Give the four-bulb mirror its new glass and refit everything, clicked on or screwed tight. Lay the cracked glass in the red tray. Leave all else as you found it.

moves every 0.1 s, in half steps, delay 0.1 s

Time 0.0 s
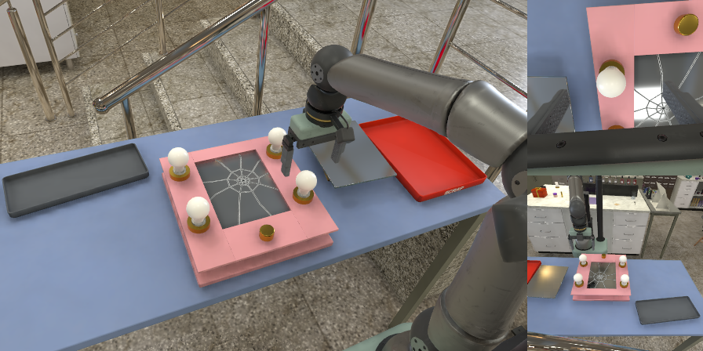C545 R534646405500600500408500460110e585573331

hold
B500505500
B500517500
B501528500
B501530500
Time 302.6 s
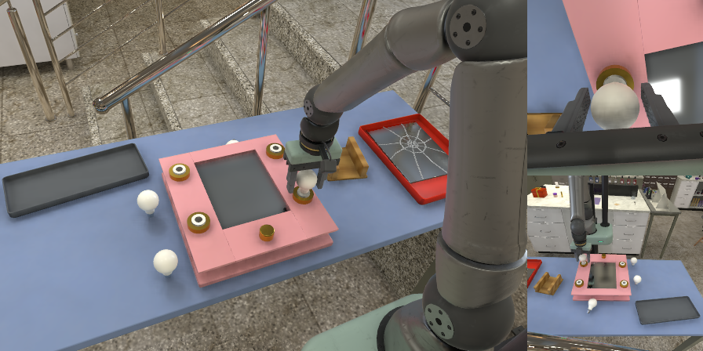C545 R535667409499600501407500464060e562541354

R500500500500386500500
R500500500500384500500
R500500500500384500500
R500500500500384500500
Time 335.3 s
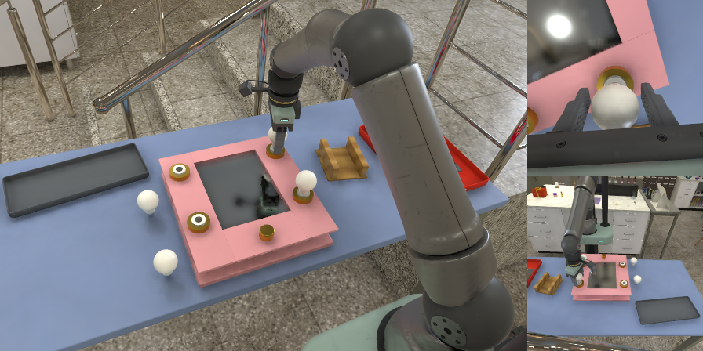C545 R520666446500600500470500595059e540559372

R500500500500384500500
R500500500500384500500
R500500500500384500500
R500500500500386500500
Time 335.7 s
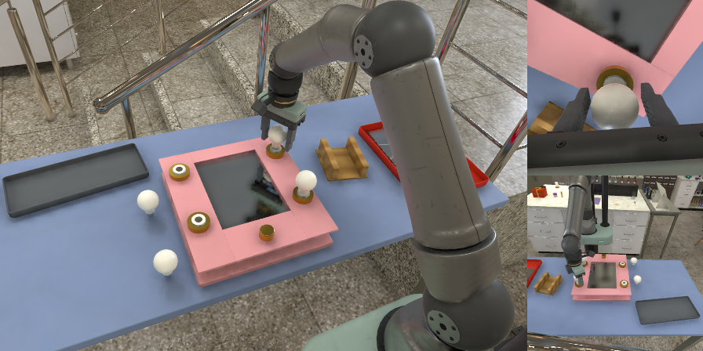C545 R520666446500600500407500538059e547558375

R500500500499386502500
R500500500499384502500
R500500500500384500500
R500500500500386500500
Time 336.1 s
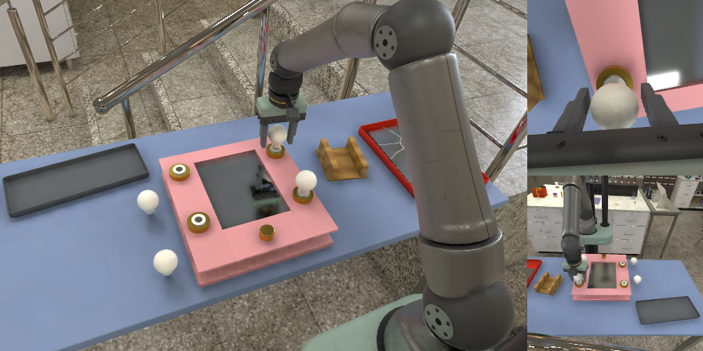C545 R520666446500600500412500453059e554558378

R500500500500384500500
R502500501500384500500
R500500500500384500500
R500500500500386500500
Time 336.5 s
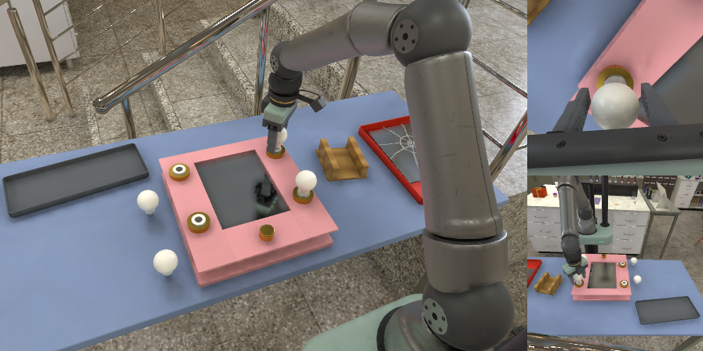C545 R520666446500600500480500402059e561559382

R500500500500386500500
R500500500500386500500
R500502500500384500500
R500502500500384500500
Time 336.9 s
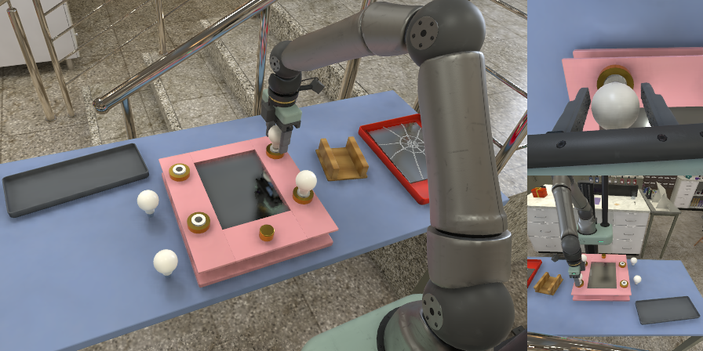C545 R520666446500600500563500422059e568560385

R500500500500384500500
R500500500499386502500
R500500500499386502500
R500500500500384500500
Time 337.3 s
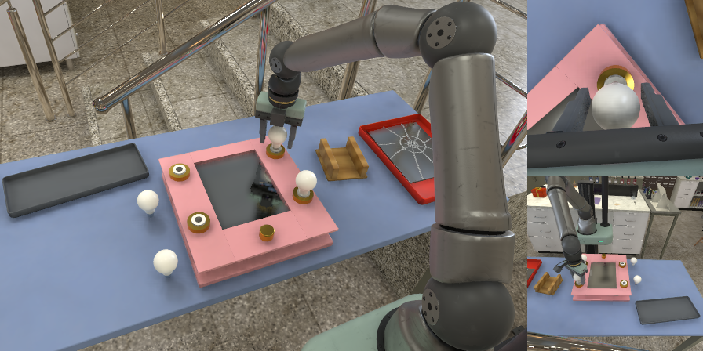C545 R520666446500600500600500498059e575563389

R500500500500402500500
R500500500500432500500
R500500500500462500484
R498500499500486500500
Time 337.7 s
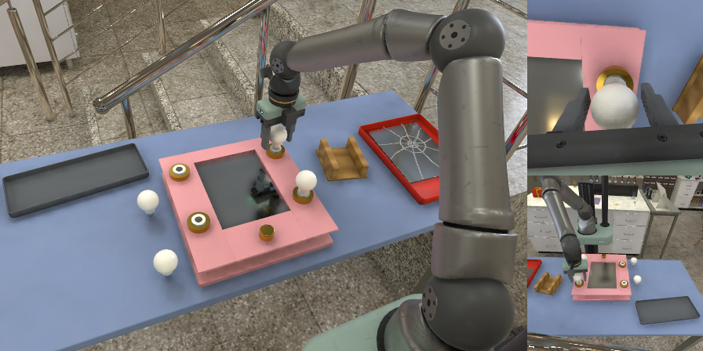C545 R520666446500600500583500556059e579566391

hold
hold
R500500500500500500497
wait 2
R500500500500550500500
R500502500500598500500
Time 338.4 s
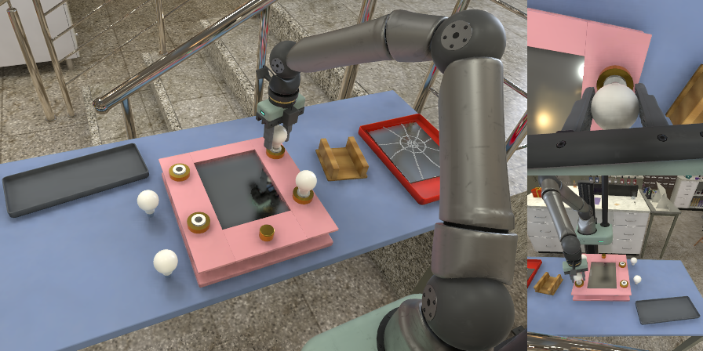C545 R520666446500600500582500557046e578565391

R500502500500614500500
R500502500500616500500
R498502499500616500500
R498502499500616500500
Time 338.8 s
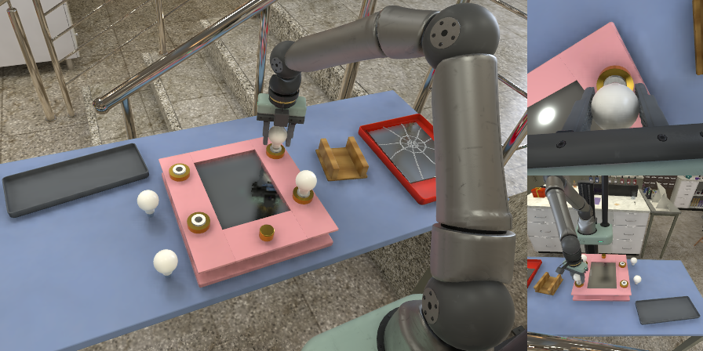C545 R520666446500600500597500475046e571562387

R498502499500614500500
R498502499500614500500
R498502499500616500500
R498502499500616500500
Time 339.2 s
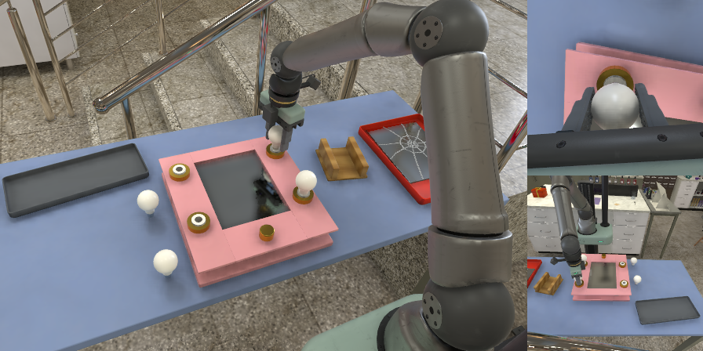C545 R520666446500600500553500415046e566560384

R498502499500616500500
R498502499500616500500
R498502499500616500500
R498502499500616500500
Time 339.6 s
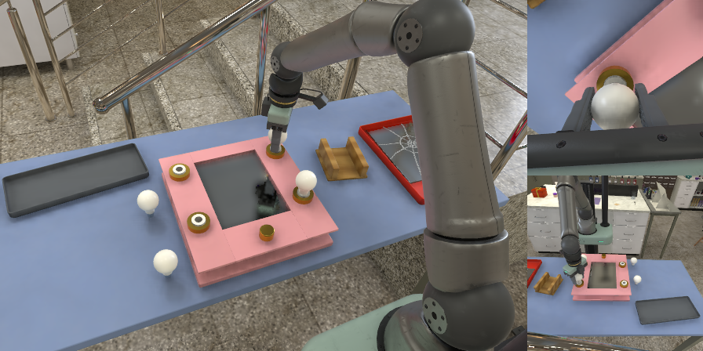C545 R520666446500600500468500405046e559558380

R497502501498616499500
R499502502498614499500
R499502502500614500500
R499502502500616500500
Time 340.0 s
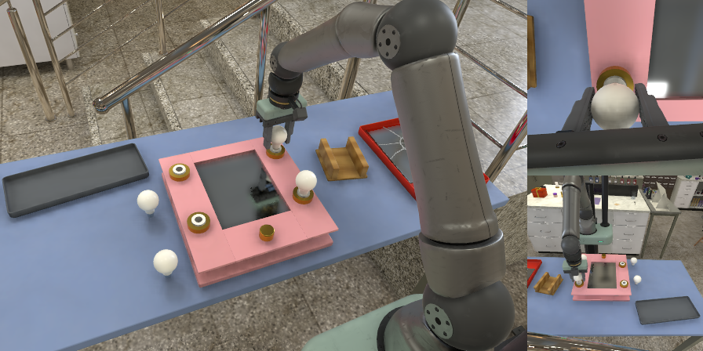C545 R520666445500600500407500464046e552558377

R499500502500616500500
R499500502500616500500
R499500502500616500500
R500500500500616500500
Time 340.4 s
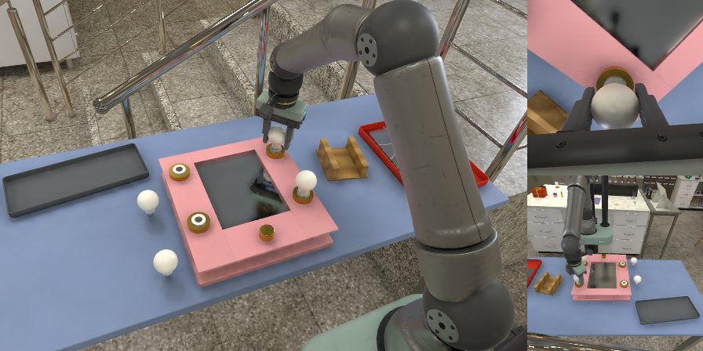C545 R520667446500600500413500549046e545558374

R500500500500614500500
R500500500500614500500
R500500500500616500500
R500500500498610499500
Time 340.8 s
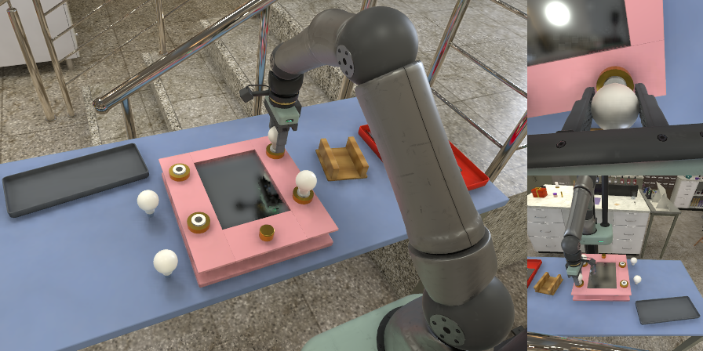C545 R520667446499600500482500598046e538560371

R500500500498584499500
R500500500500554500514
R500500500500526500500
hold
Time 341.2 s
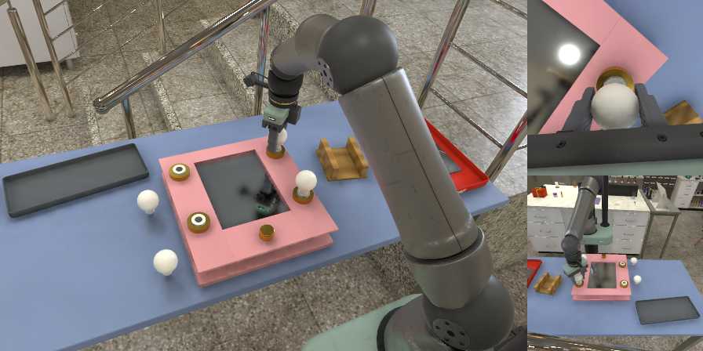C545 R520667446500600500545500589052e532562369

hold
R501500498500490500500
R501500498500450500500
R502500501500408500500
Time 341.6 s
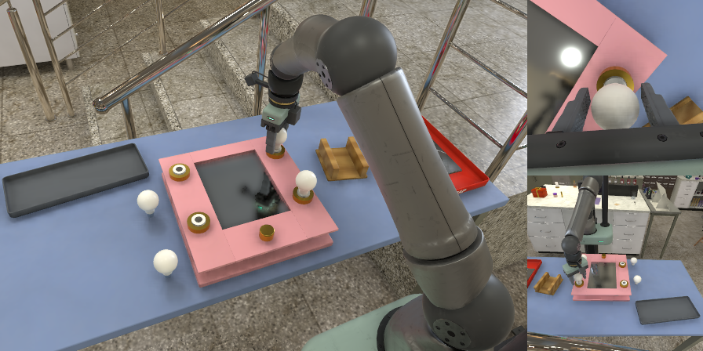C545 R520667445500600500541500591060e533561369

R501500503500388500500
R500500500500384500500
R498500499500384500500
R500500500500384500500
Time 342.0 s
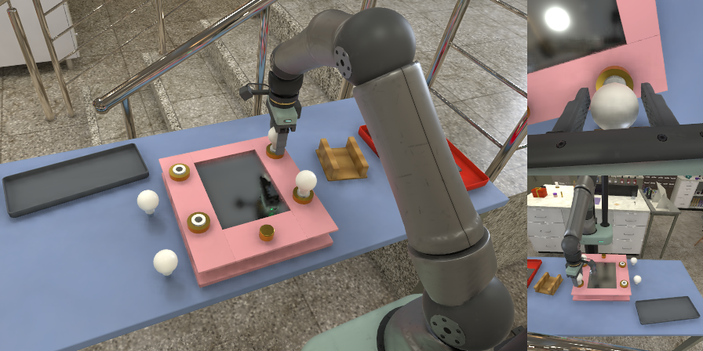C545 R520667446500600500470500595060e539560371

R500500500500384500500
R500500500500386500500
R500500500500386500500
R500500500500386500500
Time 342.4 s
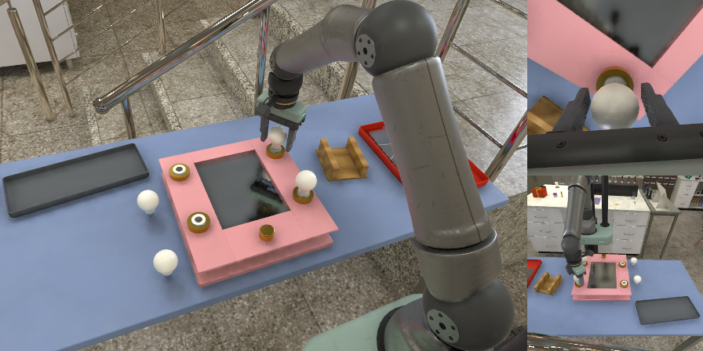C545 R520667446500600500407500538060e546558375

R500500500500384500500
R500500500500384500500
R500500500500384500500
R500500500500384500500
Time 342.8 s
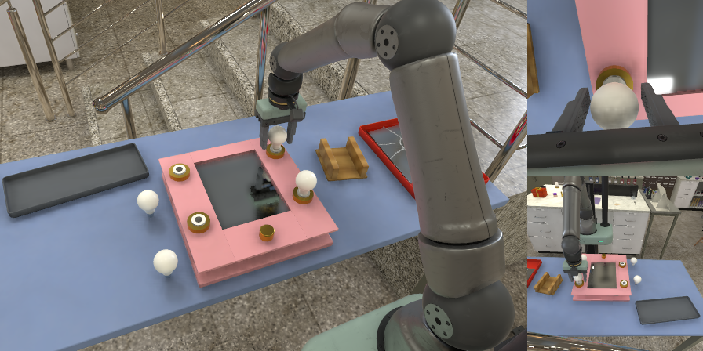C545 R520667446500600500412500453060e553558378

R500502500500384500500
R500500500500386500500
R500500500500386500500
R500500500500384500500
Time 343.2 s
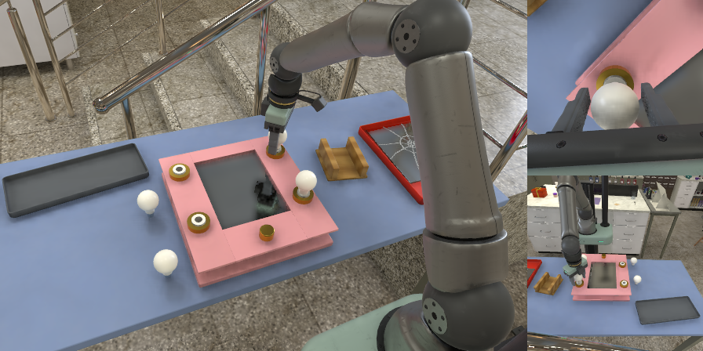C545 R520667446500600500480500402060e560559381

R500500500500384500500
R500500500500384500500
R500500500500386500500
R500500500500386500500
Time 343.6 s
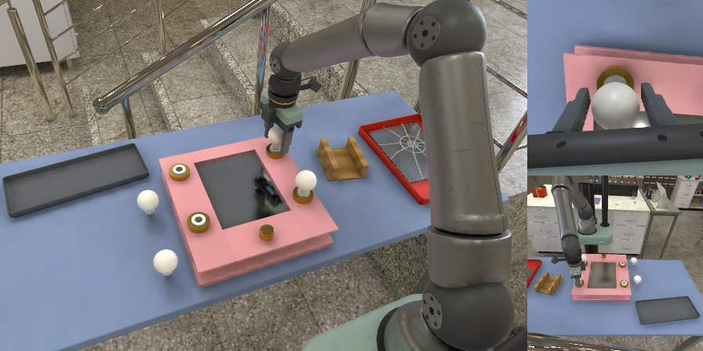C545 R520667446500600500563500422060e567560385

R501502498500384500500
R500502500500384500500
R500500500499386502500
R500500500499390502500
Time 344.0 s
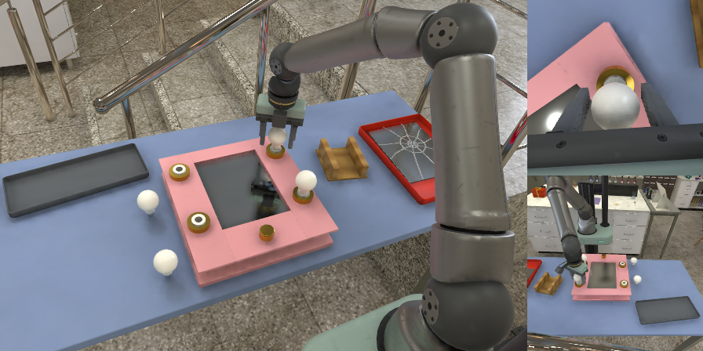C545 R520667446500600500600500499060e574563389

R502500501500416500500
R500500500500448500483
R500500500500474500500
hold
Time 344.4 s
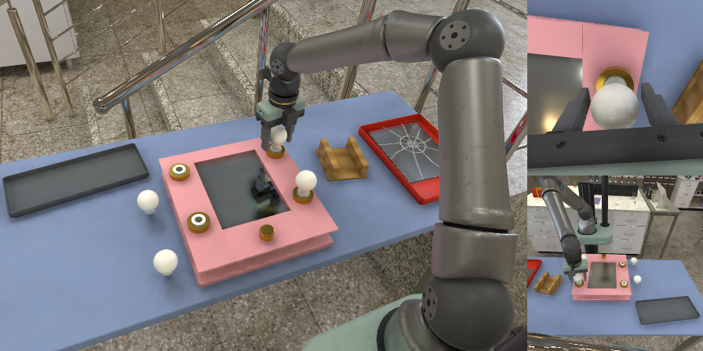C545 R520667446500600500580500560046e579566392

hold
hold
hold
R500502500500550500500
R500502500500598500500
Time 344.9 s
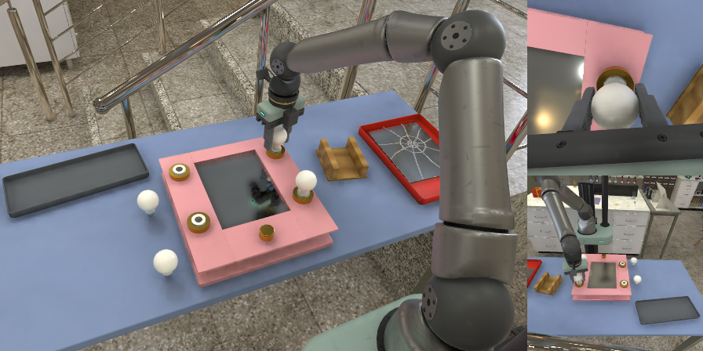C545 R520667446500600500579500561046e579566392

R500502500500614500500
R500502500500616500500
R500502500500616500500
R500502500500616500500
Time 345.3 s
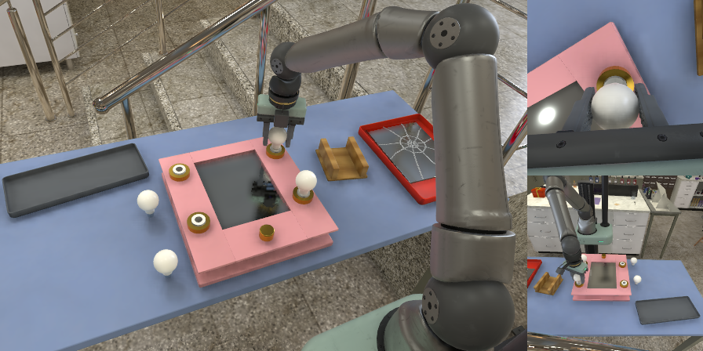C545 R520667446500600500597500475046e571562387

R498502499500616500500
R498502499500614500500
R498502499500614500500
R498502499500616500500
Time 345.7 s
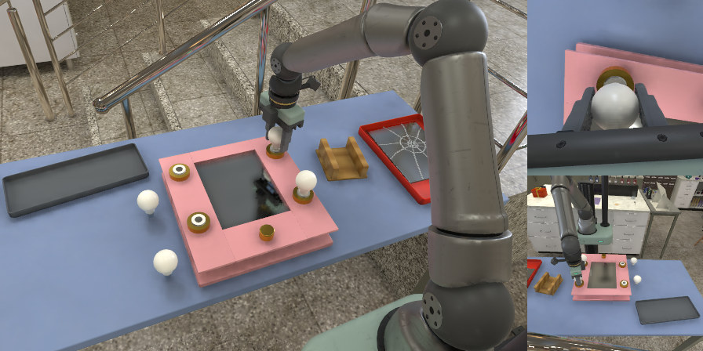C545 R520667446500600500543500410046e564559383

R498502499498616499500
R498502499498616499500
R498502499500616500500
R498502499500616500500
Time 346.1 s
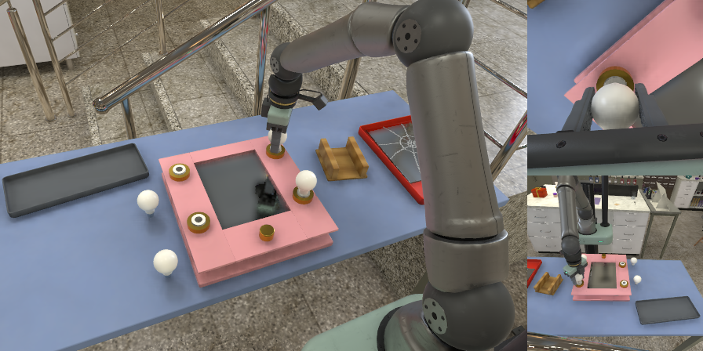C545 R520667446500600500457500410046e557558380

R498502499498614499500
R500502500500614500500
R499502502500616500500
R499502502500616500500
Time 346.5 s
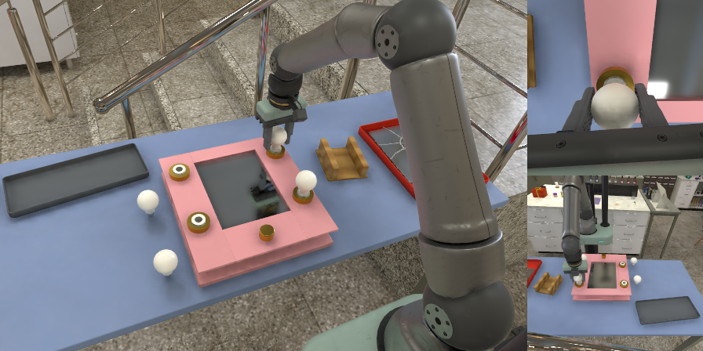C545 R520667446500600500407500464046e551558377

R499502502500616500500
R499502502500616500500
R500502500500616500500
R500502500500614500500
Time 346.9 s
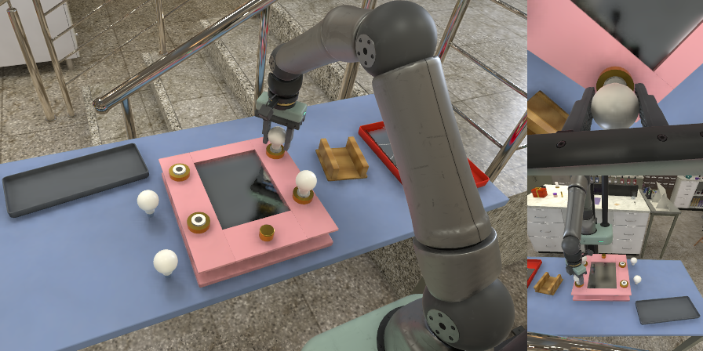C545 R520667446500600500419500559046e542559373

R500502500500614500500
R500502500500616500500
R500502500500616500500
R500502500500610500500
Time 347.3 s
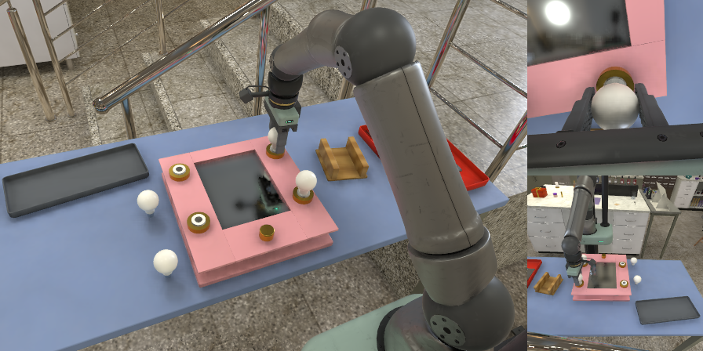C545 R520667446500600500493500600046e535561370

R500502500500584500500
R500500500500554500514
R500500500500526500500
hold
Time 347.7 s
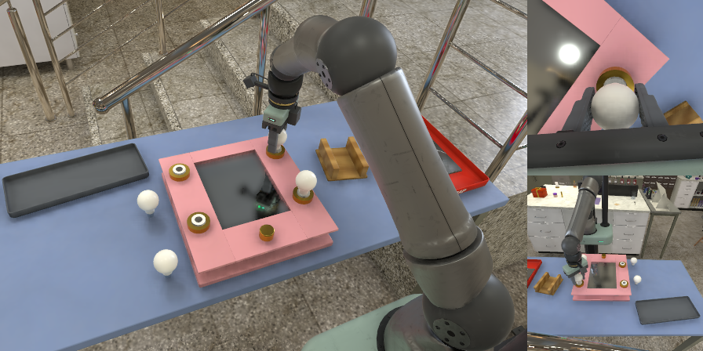C545 R520667446500600500547500588060e531562369

hold
R500502500500492500500
R500500500500450500500
R500500500500408500500
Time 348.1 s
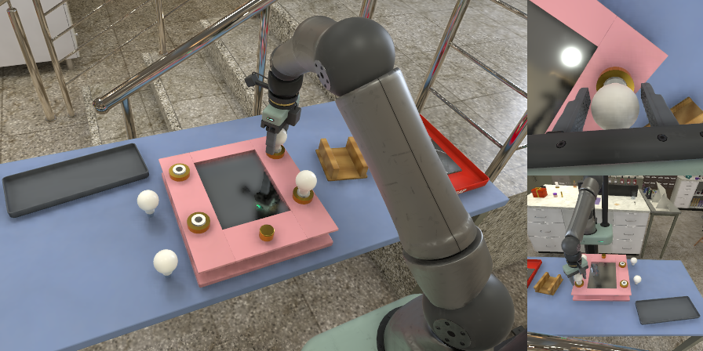C545 R520668446500600500541500591060e533562369

R502500501500388500500
R500500500500384500500
R500500500500384500500
R500498500500386500500
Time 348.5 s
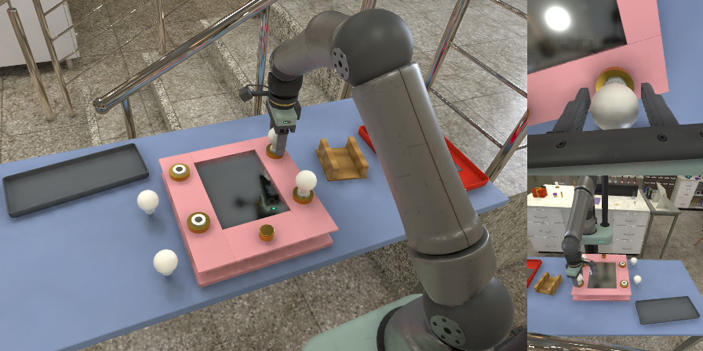C545 R520668446500600500460500591060e540560372

R500500500500386500500
R500500500500386500500
R500500500500386500500
R500500500500384500500
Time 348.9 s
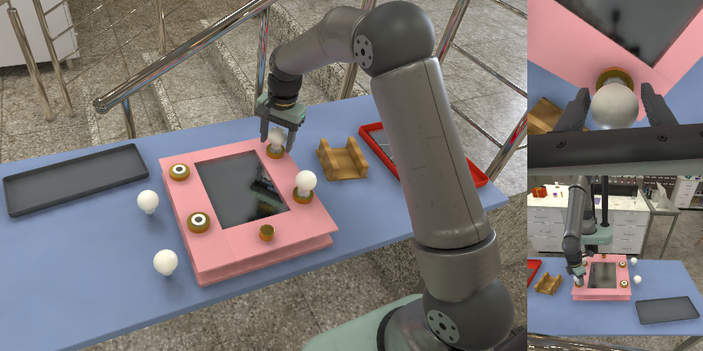C545 R520667446500600500404500528060e547558375

R500500500500384500500
R500500500500386500500
R500500500500386500500
R500500500498384499500
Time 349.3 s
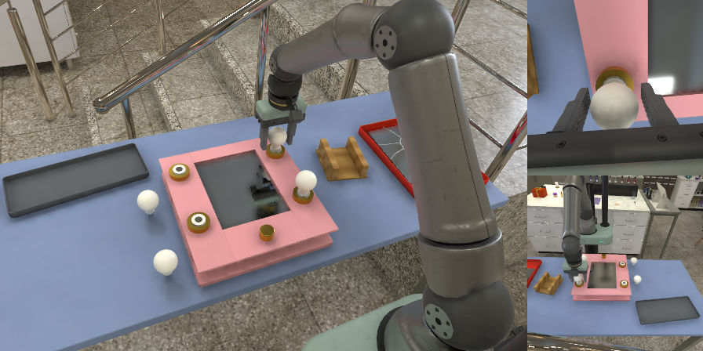C545 R520667446500600500417500444060e554558379

R500500500498384499500
R500500500500386500500
R500500500500386500500
R500500500500386500500
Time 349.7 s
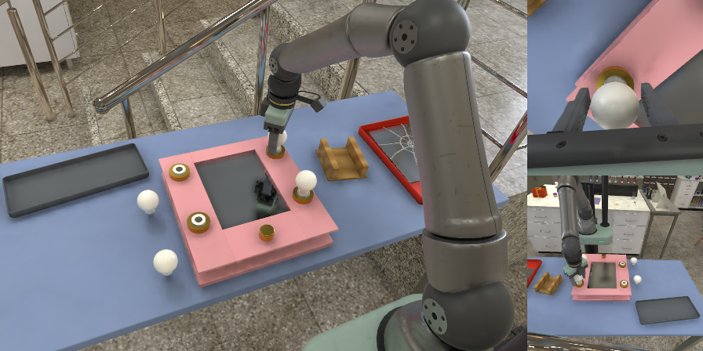C545 R520667446500600500490500401060e561559382

R500502500499386502500
R501502498499386502500
R500500500500384500500
R500500500500384500500
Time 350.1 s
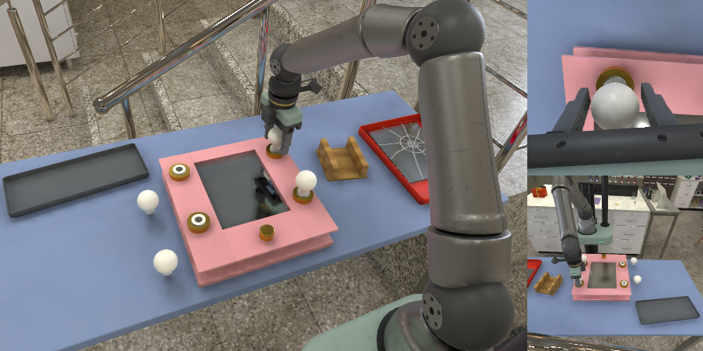C545 R520668446500600500570500428060e568561386

R500500500500386500500
R502500501500386500500
R500500500500384500500
R500500500499390502500
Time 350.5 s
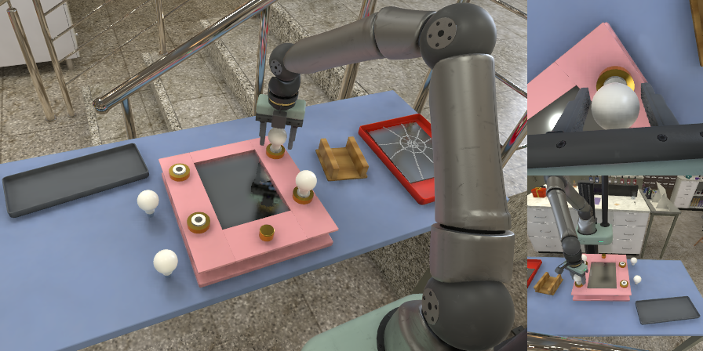C545 R520667446500600500600500508060e575564390

R500500500499416502500
R500500500502448501484
R500500500500476500500
R500500500500492500500
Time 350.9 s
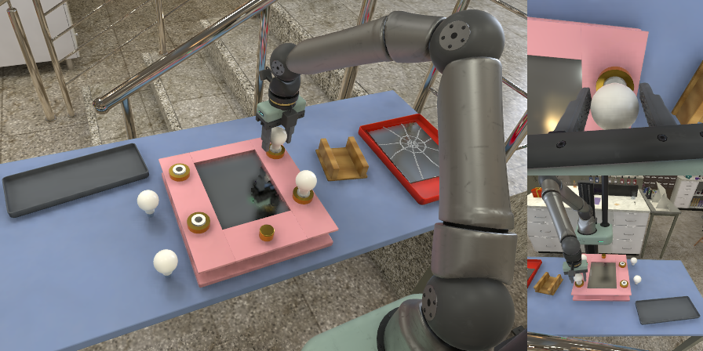C545 R520667446500600500581500559046e579566392

hold
R500500500500502500497
R500500500500502500497
hold
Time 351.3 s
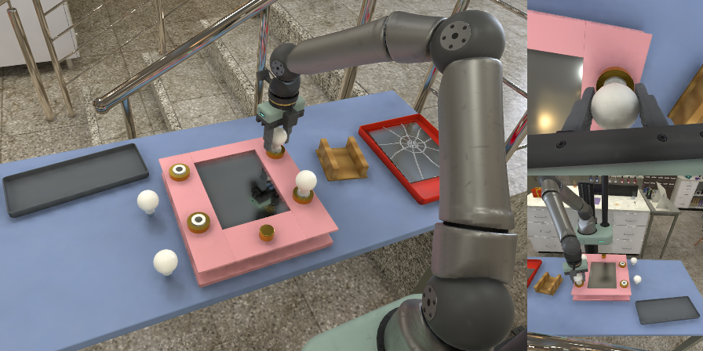C545 R520667446500600500580500560046e579566392

hold
R500500500500548500500
R500502500500596500500
R500502500500612500500
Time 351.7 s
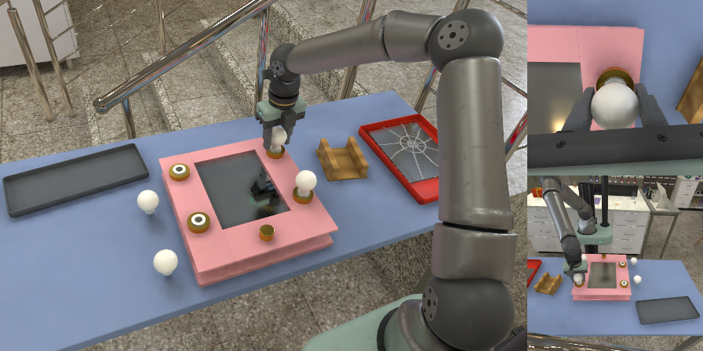C545 R520667446500600500596500528046e576565390

R500502500500612500500
R500502500500612500500
R498502499500612500500
R498502499500614500500
